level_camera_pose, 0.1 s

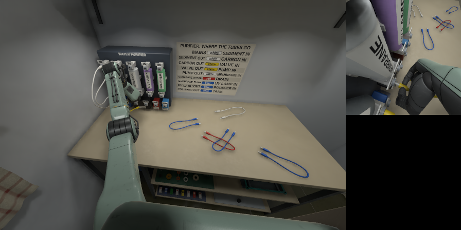R -293 487 696, -42 79 44, 84 52 -14, 2, tips 25 40 128, 24 68 131, 8 54 76, -14 51 67. Base. Head -84 43. Camera 626, 0 68 73, 100 0 0
R427622424458579544584552486002t500500500i500500500m500500500r500500500 B500500500 E500500

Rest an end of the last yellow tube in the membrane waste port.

R428621424458579546585552489000t501506498i501494497
